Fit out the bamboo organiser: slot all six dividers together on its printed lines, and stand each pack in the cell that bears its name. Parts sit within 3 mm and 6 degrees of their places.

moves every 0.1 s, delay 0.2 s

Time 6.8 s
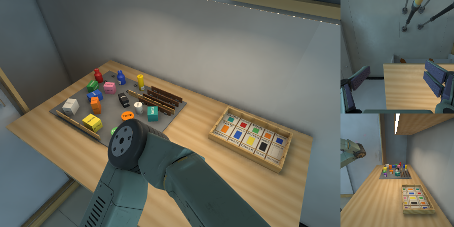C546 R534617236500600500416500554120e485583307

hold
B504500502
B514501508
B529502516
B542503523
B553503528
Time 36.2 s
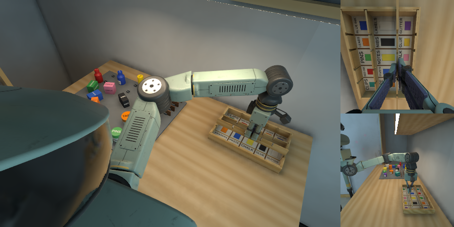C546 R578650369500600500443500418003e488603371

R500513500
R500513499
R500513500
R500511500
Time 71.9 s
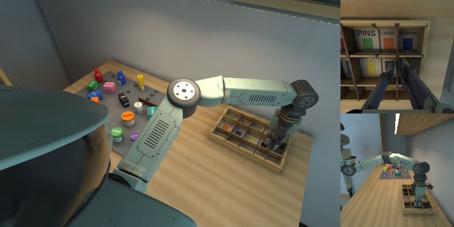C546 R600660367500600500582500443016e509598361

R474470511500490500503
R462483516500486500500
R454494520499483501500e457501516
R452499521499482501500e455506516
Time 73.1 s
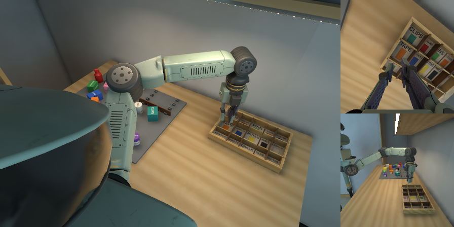C546 R553645389501600500600499502019e465592370

R452501521499482500500
R452500521499482500500
R450500522500481500500
R451500521500481501500
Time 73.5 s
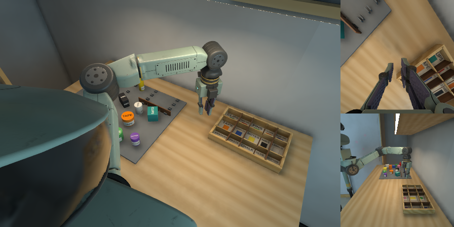C546 R533645398501600500596499528019e448591368

R451501521500481501500
R451501521500482501500
R451501521500482500500
R451500521500482500500
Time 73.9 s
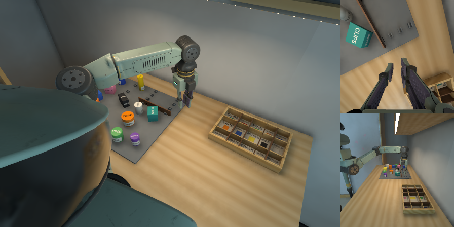C546 R512645408500600500584499554019e434590363

R453501520500482500500
R458501518500484501500
R465502515500487501500
R473504512500490500500
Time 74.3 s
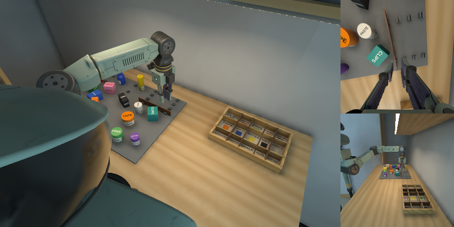C546 R492645417501600500567499574019e424590358

R484508507500494500500
R492510503500497501500
R498507501
hold
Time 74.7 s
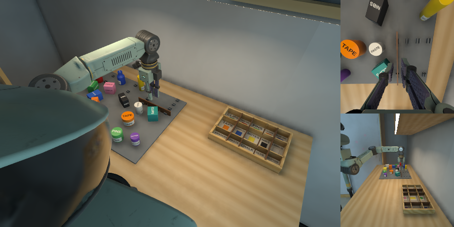C546 R480647423501600500555500584019e420591356

hold
hold
hold
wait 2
R500507501
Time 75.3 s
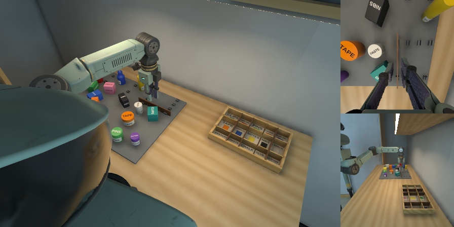C546 R480649423500600500554500584019e420592356

R499516501
R499523501
R500525500e495515502
R500519500
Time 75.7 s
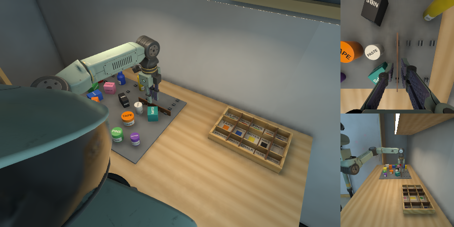C546 R479653423500600500554500584019e419593356

R500512500
R500505500
hold
hold
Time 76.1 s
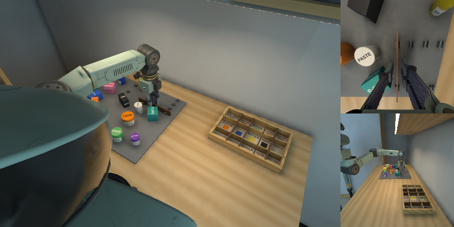C546 R479660424500600500554500584019e418598357

R500500500500500499481
hold
hold
hold
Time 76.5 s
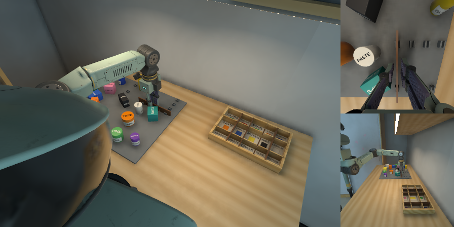C546 R479661424501600500554500584014e418598357

hold
hold
hold
hold
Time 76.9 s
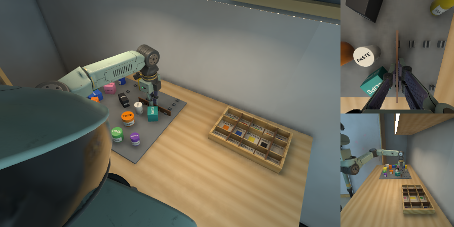C546 R480661424501600500554500584003e418598357

hold
hold
R500489500
R500477500
R500462500
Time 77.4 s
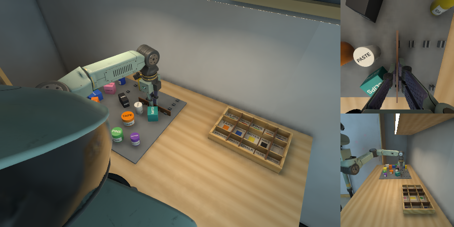C546 R480661424501600500554500584003e418598357

R502454499500502501500
R507458497500508501500
R511469495500514500500
R513486494500517500500
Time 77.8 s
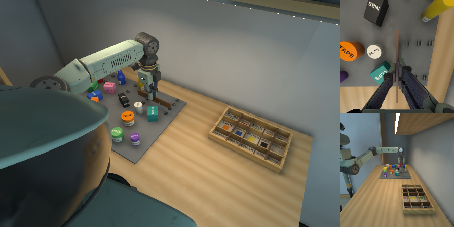C546 R480646423500600500555500584003e420591356

R515496494500518500500
R516501493500519500500
R516501493500519500500
R516501493500519500500
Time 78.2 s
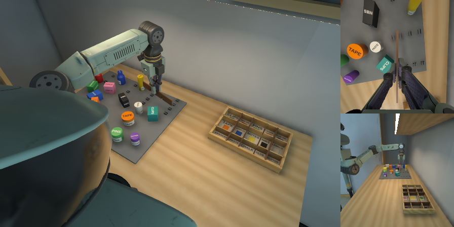C546 R485638421500600501573499569003e423589356

R515502493499519500500
R515502493500519500500
R515501494500518500500
R516501494500518500500
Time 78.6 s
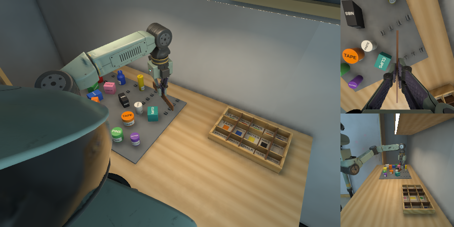C546 R492639418500600500589500545003e425590358

R516501493500519500500
R515501493500519500500
R515501493500519500500
R515501493500518500500
